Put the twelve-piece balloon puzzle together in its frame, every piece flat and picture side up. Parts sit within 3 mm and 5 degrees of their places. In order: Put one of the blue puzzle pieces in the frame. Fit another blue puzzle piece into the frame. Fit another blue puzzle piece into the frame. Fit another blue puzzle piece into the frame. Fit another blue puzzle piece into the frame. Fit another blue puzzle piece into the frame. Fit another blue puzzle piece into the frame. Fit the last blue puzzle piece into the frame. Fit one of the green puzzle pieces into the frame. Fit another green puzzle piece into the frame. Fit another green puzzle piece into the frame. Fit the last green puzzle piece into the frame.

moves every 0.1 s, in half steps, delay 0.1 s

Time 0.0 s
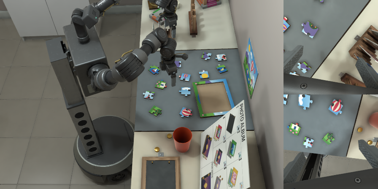C552 R508844546500600500534500406110e465771500 L514867664500600500466500594110e453792683

hold
R500496500 L500496500
R500486500e500486500 L500486500e500486500
R500472500e500472500 L500472500e500470500
R498456501e500458500 L498456501e500458500
R497446499e497452502 L498446501e498452497
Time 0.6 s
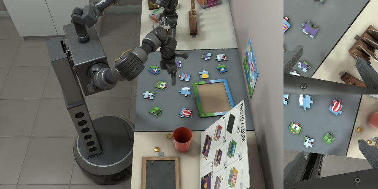C552 R508840546500600500534500406110e464766500 L514863664500600500466500594110e453787682

R498444501e495450503 L500444500e498450497
R500450500e498452501 L500450500e499452498
R500454500e500454500 L500454500e500454500
R500456500e500454500 L500456500e501456502
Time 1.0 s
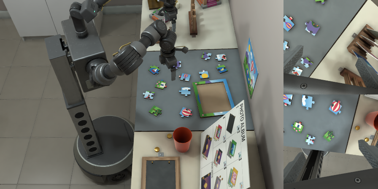C552 R508831547500600500534500406110e464759500 L514854664500600500466500594110e453780682

R500454500e500454500 L500454500e501454502
R500452500e500452500 L498452501e500454500
R500452500e500454500 L498452501e500452500
R498454501e500454500 L500454500e500454500
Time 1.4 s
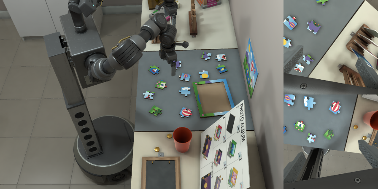C552 R508822546500600500534500406110e464749500 L514845664500600500466500594110e453771682

R498454501e500454500 L500454500e500454500
R500456500e500454500 L500456500e500454500
R500458500e502456499 L500458500e501456502
R500464500e505460497 L500466500e502460506
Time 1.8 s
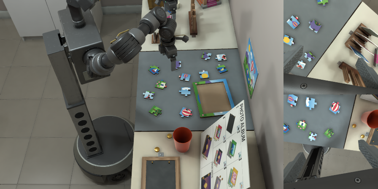C552 R508812546500600500534500406110e464738500 L514835664500600500466500594110e453759682

R500476500e507472495 L498478501e502472506
hold
R500500500 L500498500
hold
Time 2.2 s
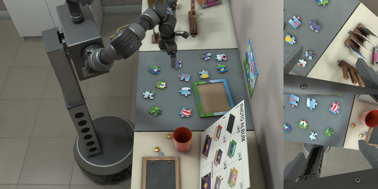C552 R508808546500600500534500406110e465735500 L514831664500600500466500594110e453756683

hold
hold
hold
R498498501 B500500497
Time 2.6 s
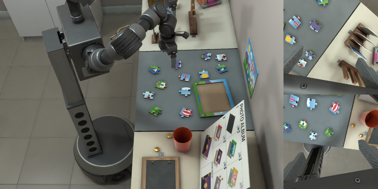C552 R508809546500600500534500406110e465735499 L514831664500600500466500594110e453756683

B501500490
B501500482
B501500474
R499500496 L501500494 B502500467
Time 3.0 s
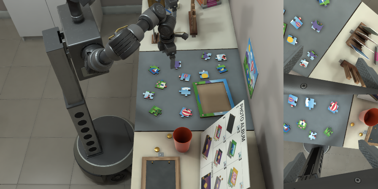C552 R507808544500600500531500405110e462735498 L516831661500600500469500595110e455756681

B503500459
B503500453
R499500498 B503500447
R499500498 L500498500 B503500441
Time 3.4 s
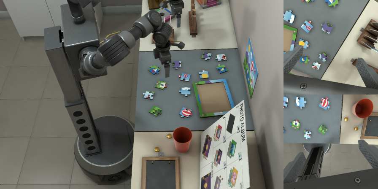C552 R501808529500600500520500402110e451735489 L523831645500600500480500598110e465756672

L499498498 B504500435
B504500430
R498500497 B504500426
B504500423
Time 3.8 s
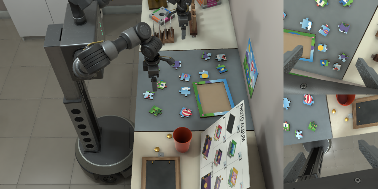C552 R487808508500600500502500400110e431735478 L531831617500600500498500600110e479756654

B505500420
B505500417
B505500414
L499498498 B505500413
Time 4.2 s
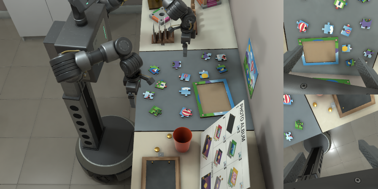C552 R462808484500600500475500403110e396735468 L533831578500600500525500597110e494756623

B506500412
B506500412
B505500415
B505500416
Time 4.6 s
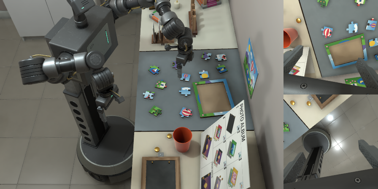C552 R433809467500600500452500412110e365735469 L525831539500600500548500588110e498756594

B505500420
B505500422
B504500426
L501500502 B504500431
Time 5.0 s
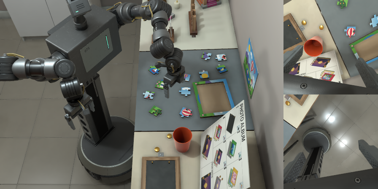C552 R406808459500600500435500424110e344735474 L511831512500600500565500576110e497756574

B504500437
B504500442
L502500503 B503500447
B503500454
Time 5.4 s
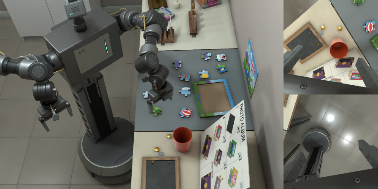C552 R381808457500600500422500438110e323735483 L494831488500600500578500562110e492756552

R503498501 B502500462
B502500469
B502500476
R504500502 L504500502 B501500484
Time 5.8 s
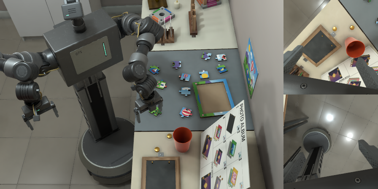C552 R365808458500600500415500448110e311735491 L481831476500600500585500552110e487756540

L504500502 B500500492
hold
hold
hold
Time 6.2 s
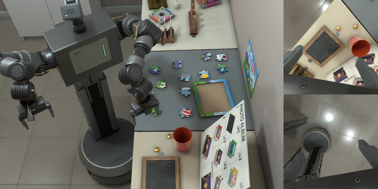C552 R361809459500600500413500450110e308735493 L478831473500600500587500550110e486756536

hold
L500500500
hold
hold
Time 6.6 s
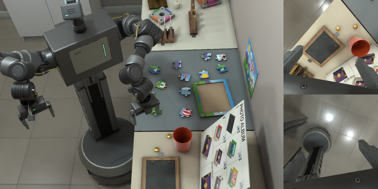C552 R362808459500600500413500450110e308735493 L478831474500600500587500550110e486756537

hold
L502500506
L506502515500502500500
L515506536500506500500
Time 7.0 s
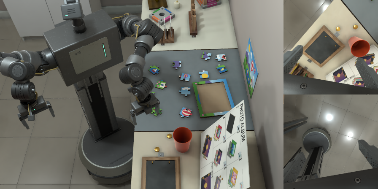C552 R362808459500600500413500450110e308735493 L478831474500600500587500550110e486756537

L526512560500510500460
L538518588500512500460
L548522608500514500460
L551526620501516502500e603496590
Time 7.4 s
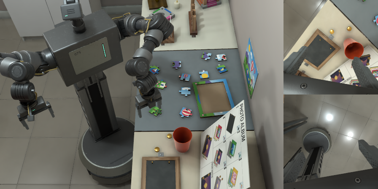C552 R361809459500600500413500450110e308735493 L484834487501600500590500544086e499754544

L551530623501518502500e596500594
L548532622500520500500e588506597
L549534621500520500500e583514596
L549538621502518499500e577520598
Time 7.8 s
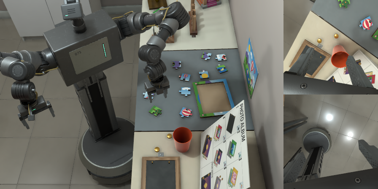C552 R362808459500600500413500450110e308735493 L495840513500600499595500531067e522755567

L551540620503518501500e567524597
L550542619503518501500
L550544619501518502500
L548550620500518500500
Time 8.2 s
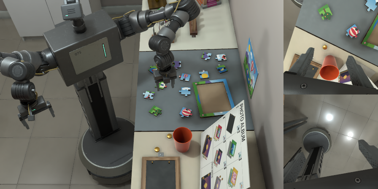C552 R362808459500600500413500450110e308735493 L503847533500600500598500520067e532759582

L547552618502518499500
L545556615502518499500e539556607
L545560612502518499500e534564610
L546566609500518500500e526574616
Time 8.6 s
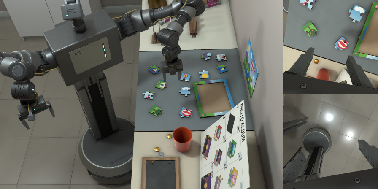C552 R362808459500600500413500450110e308735493 L513858556500600499600500508067e542770603

L545570608502518499500
L544576606502518499500
L540578601502518499500
L540586597500518500500
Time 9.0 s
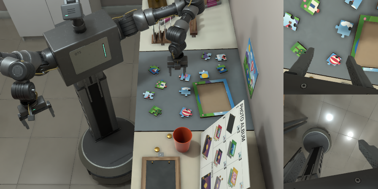C552 R362808459500600500413500450110e308735493 L521872577500600500600500496067e546786626

L538592590500518500500
L534600585500518500500
L533604579502518499500
L530606572502518499500e471540564
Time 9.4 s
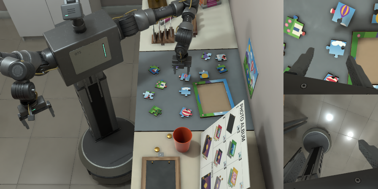C552 R362808459500600500413500450110e308735493 L528890594499600499599501484067e542805648

L529606563501518497500e479518544
L523594547501516497500e489502520
L515578533499512498500e499502506
L510550518499508498500e503502498
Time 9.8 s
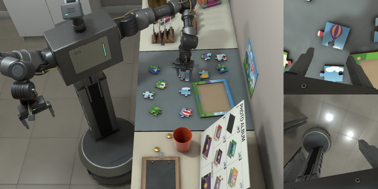C552 R362808459500600500413500450110e308735493 L533910606500600501596501473067e538810658

L504528509e503502498
L501512502e503502498
L500506500e503500498
Le502500496
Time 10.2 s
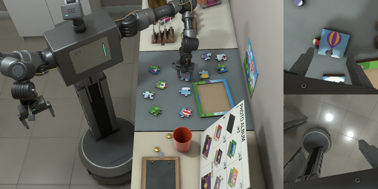C552 R362808459500600500413500450110e308735493 L534916608500600500595500470067e538810657

hold
hold
hold
L500502500
hold
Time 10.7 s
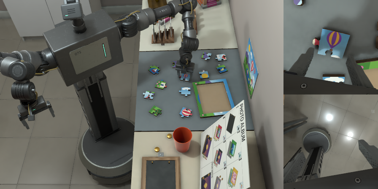C552 R362808459500600500413500450110e308735493 L534916607500600500596500470067e538810657

L500500500
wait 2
L499506498
L499512498
L499516498
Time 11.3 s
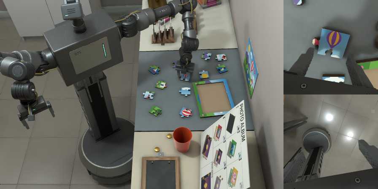C552 R362808459500600500413500450110e308735493 L534917607500600500596500470067e539810656

L501516497498502501500
L499512498
L500506500500500500484
L498502501
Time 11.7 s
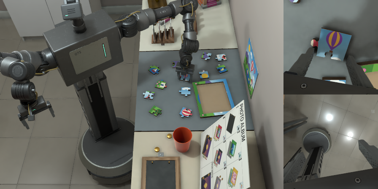C552 R362808459500600500413500450110e308735493 L534919607500600500595500470067e539811654

hold
hold
L500500500
L500494500498500501493
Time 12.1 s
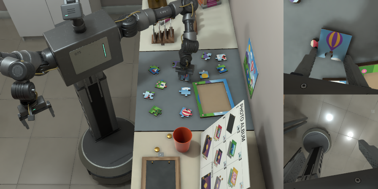C552 R362808459500600500413500450110e308735493 L534920607500600500595500470056e539811654

L502486499500500500504
L505480497500502500500
L509480489500506500500
L524480471500516500500
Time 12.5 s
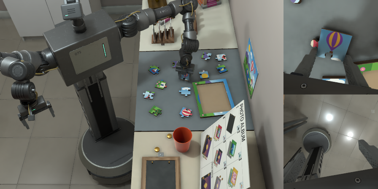C552 R362808459500600500413500450110e308735493 L534918607500600500595500470055e539810655

L540482453500526500500
L560482432500538500500
L571484417500548500500
L582484407500552500500
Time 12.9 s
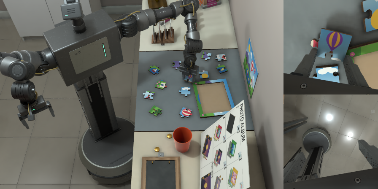C552 R362808459500600500413500450110e308735493 L541914599500600500589500455056e542810649

L586486402502554499500
L586488402502554499500
L584492403499556498500
L586494402499556498500e515492388
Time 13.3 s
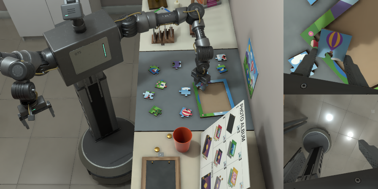C552 R362808459500600500413500450110e308735493 L559911578499600501564501423056e549810626

L585498405499556498500
L585498405499554498500
L581502410499552498500
L570506422501544497500
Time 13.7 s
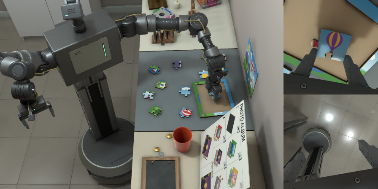C552 R362808459500600500413500450110e308735493 L574911562499600500536500407056e550809608

L556510440501536497500
L534514462501524497500
L519516482500512500500
L508514494500504500500
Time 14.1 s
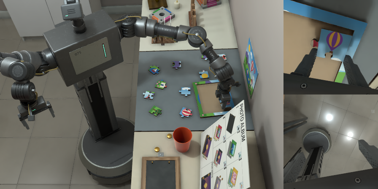C552 R362809459500600500413500450110e308735493 L585913548500600500510500401056e546814586

L503514501
L501510502
L500506500
hold
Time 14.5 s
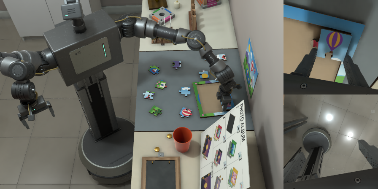C552 R362808459500600500413500450110e308735493 L586915548499600500509500400056e545816585

hold
hold
hold
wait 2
L501502502499500498500
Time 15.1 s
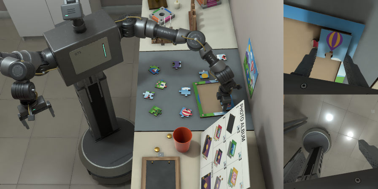C552 R362808459500600500413500450110e308735493 L586915548500600500509500400056e545816584

L501504502
L499506503
L500508500
L500512500
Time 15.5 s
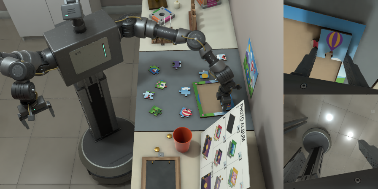C552 R362808459500600500413500450110e308735493 L586916548500600500509500400056e545816585

L500512500
L500508500
hold
hold
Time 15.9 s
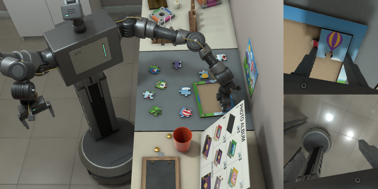C552 R362808459500600500413500450110e308735493 L586918548500600500509500400056e545818585

L500500500
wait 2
L500500500500500500510
L500500500500500500506
hold
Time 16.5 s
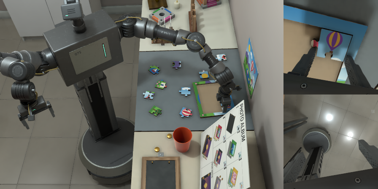C552 R362808459500600500413500450110e308735493 L586918548500600500509500400065e545818584

hold
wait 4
L500494500
L500486500
L496480501500496500500
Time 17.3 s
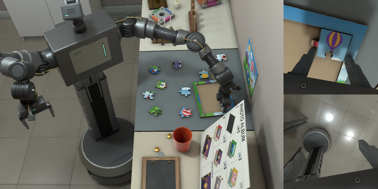C552 R362808459500600500413500450110e308735493 L586918548500600500509500400062e545817585

L486478500500492500506
L463480499500480500500
L438482499500468500500
L408484497500452500500
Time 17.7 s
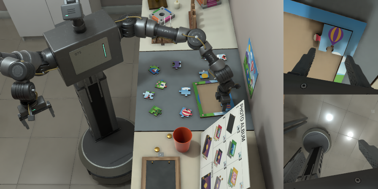C552 R362808459500600500413500450110e308735493 L583914548500600500515500401067e546814588

L390486498500440500500e510484554
L374490497500432500500
L371496496499430503500
L373502495499432503500
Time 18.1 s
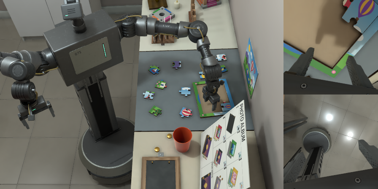C552 R362808459500600500413500450110e308735493 L560911547501600500555499417068e549812600

L380506498499434503500
L396510496501442502500
L414514498501454502500
L444518500501470502500
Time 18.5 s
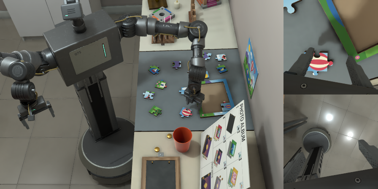C552 R362808459500600500413500450110e308735493 L541912547501600500582499443068e549815600

L468518500499484503500
L487516499
L497512499500498500500
hold
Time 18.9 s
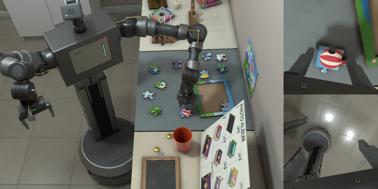C552 R362808459500600500413500450110e308735493 L533916547500600500589500455068e548818598

hold
hold
hold
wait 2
L500506500
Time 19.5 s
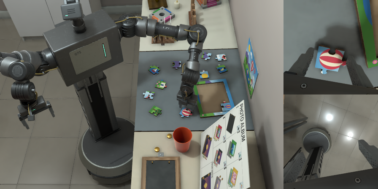C552 R362808459500600500413500450110e308735493 L533916547500600500590500455068e548818598

L500512500
L498516501499500503500
L498516501e498504494
L500512500
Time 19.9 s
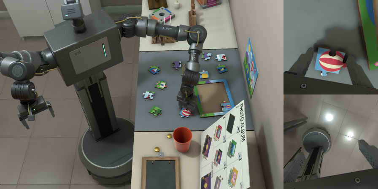C552 R362808459500600500413500450110e308735493 L533919547499600500590501455068e548819597

L499506498500500500484
L500502500
hold
hold
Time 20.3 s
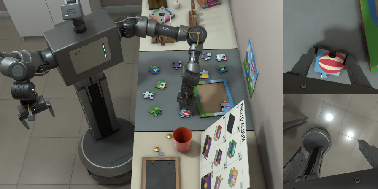C552 R362808459500600500413500450110e308735493 L533920546499600500590501456057e548819597

L500500500500500500493
hold
L500498500
L500492500
L500486500
